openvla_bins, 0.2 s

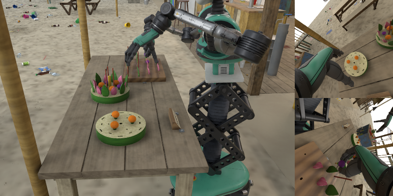R -6 -280 1580, -33 88 34, 27 44 -86, 22, tips 15 26 125, 24 63 125, 6 63 125, -10 40 63, -21 39 57. L -21 -153 1033, 0 90 45, 99 -8 15, 96, tips 15 12 123, 21 -106 124, 4 -106 125, -13 -107 122, -28 -104 102. Base. Camera 612, 0 -89 -45

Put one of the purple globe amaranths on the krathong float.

128 128 128 128 128 128 21 128 128 128 128 128 128 128 128 128 128 128 128 128 128 128 128 128 128 128 128 128 255 128 128 128 128 128 128 128 128 128 128 128 128 128 128 128 128 141 135
